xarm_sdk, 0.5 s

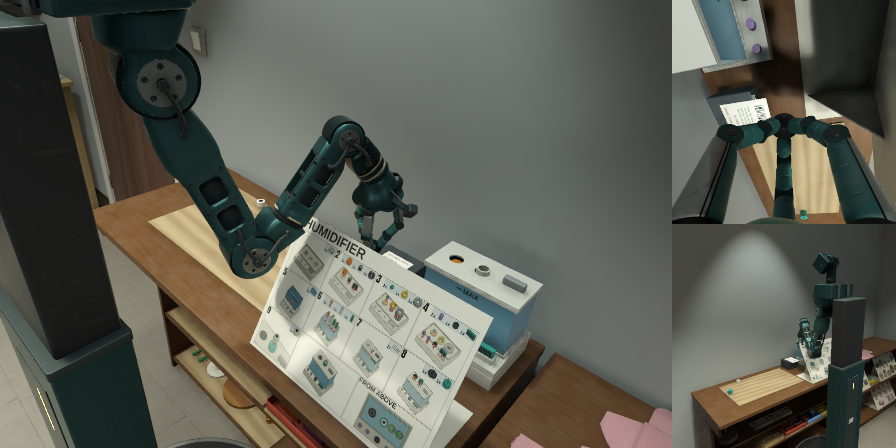R 428 -145 211, 4 0 -100, -75 66 -3, 13, tips 0 -14 152, 12 7 152, -13 8 152. Base. Camera -241 -630 752, 64 56 -52, 68 -73 5
arm.set_servo_cartesian([427.6, -144.6, 210.6, -178.5, 1.4, -131.0])
arm.set_gripper_position(72)
arm.move_thumb(0.0, -14.4, 152.5)
arm.move_index(12.2, 7.0, 151.6)
arm.move_middle(-13.3, 7.7, 151.8)
base.move(0.0, 0.0, 0.0)

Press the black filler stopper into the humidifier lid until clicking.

arm.set_servo_cartesian([432.6, -250.9, 278.9, -179.0, 6.1, -147.0])
arm.set_gripper_position(0)
arm.move_thumb(0.0, -3.6, 147.5)
arm.move_index(0.3, 0.1, 144.8)
arm.move_middle(-2.3, -1.3, 144.8)
